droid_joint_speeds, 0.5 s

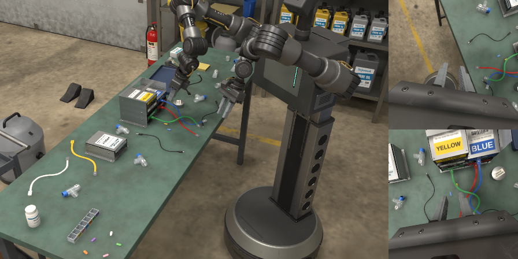R joints 123 27 -129 122 -74 0 -128, 496 -309 175, 21 -31 -93, -82 -57 1, 27. L joints 123 -13 -104 121 -72 -2 -138, 412 -38 204, 43 -1 -90, -2 -100 0, 27. Torso joints 754. Base. Camera 1348 1101 1142, -47 -67 -57, -83 56 3

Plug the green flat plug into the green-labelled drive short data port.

done
